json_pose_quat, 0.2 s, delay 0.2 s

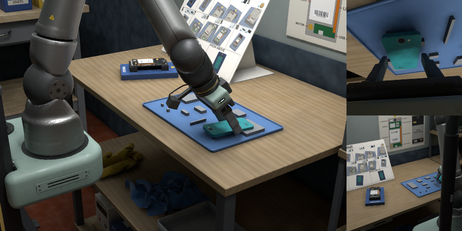R 406 -234 29, 52 -7 -85, 15 99 1, 69. Camera -277 -1045 531, 49 77 -42, 84 -54 0
{"arm": {"position": [0.406, -0.234, 0.029], "rotation": [0.273, 0.072, 0.959, -0.017], "gripper": 0.069}}

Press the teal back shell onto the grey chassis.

{"arm": {"position": [0.407, -0.233, 0.029], "gripper": 0.023}}
